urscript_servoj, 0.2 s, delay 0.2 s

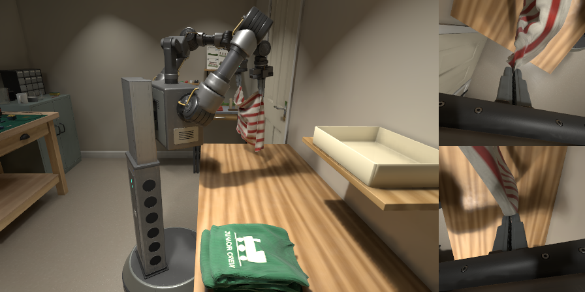R joints 151 16 -121 101 -65 47 -87, 481 -144 410, 15 3 -99, 97 -19 14, 3. L joints 147 12 -128 86 -63 52 -119, 542 146 416, 12 -10 -99, -97 19 -13, 3. Torso joints 678. Base. Camera -348 -1126 566, 48 81 -34, 86 -50 2
servoj([2.6412, 0.2877, -2.1082, 1.7672, -1.1322, 0.8197, -1.5181]) # right
rq_move(249) # right
servoj([2.5721, 0.2147, -2.2368, 1.5010, -1.0916, 0.9161, -2.0847]) # left
rq_move(249) # left
set_torso([0.678])
set_base([0.000, 0.000, 0.0000])

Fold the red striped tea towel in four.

servoj([2.6788, 0.3702, -2.1010, 1.8826, -1.1766, 0.8042, -1.4183]) # right
rq_move(246) # right
servoj([2.5455, 0.1511, -2.2673, 1.4318, -1.0592, 0.9304, -2.1760]) # left
rq_move(255) # left
set_base([0.000, 0.000, 0.0002])
